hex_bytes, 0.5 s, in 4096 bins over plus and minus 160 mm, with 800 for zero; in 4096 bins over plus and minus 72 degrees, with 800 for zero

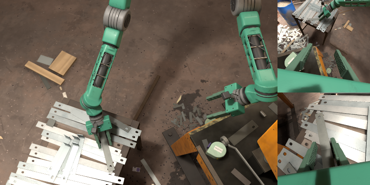R -227 1441 426, 20 73 -66, -96 0 -29, 42. L 221 1159 491, -71 71 2, 8 5 100, 70. Base. Camera 1895, -4 90 44, 100 5 0

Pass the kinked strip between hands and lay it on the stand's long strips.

8A67F76D280080080098A80080080080080080053A800800800
